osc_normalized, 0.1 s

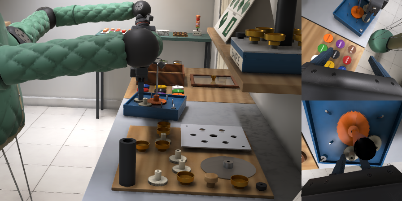R 577 343 63, 0 0 -100, 14 -99 0, 38. L 571 606 200, 12 -47 -87, -97 -25 0, 110. Base. Camera 712 -1442 547, -5 96 -27, 100 6 3

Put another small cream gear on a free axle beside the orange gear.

[0.003, -0.001, 0.076, 0.000, 0.002, -0.014, 0.19, 0.002, 0.000, -0.001, 0.000, 0.000, 0.000, -1.00, 0.000, 0.000, 0.000]
